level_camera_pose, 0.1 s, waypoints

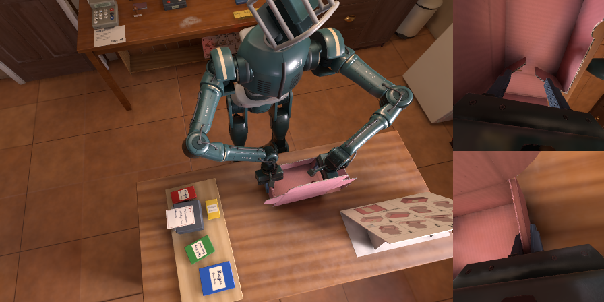R 173 1094 273, 10 89 -44, -97 0 -23, 9. L 386 1038 322, 0 100 -2, -16 2 99, 69. Base. Camera 1984, -2 92 39, 100 2 0
R543773318510589456403500477009 L597759330500600498484502599069 B500500500

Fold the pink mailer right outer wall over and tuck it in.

R544779318510590456403499476006 L596762331499600500485500599068 B500501500
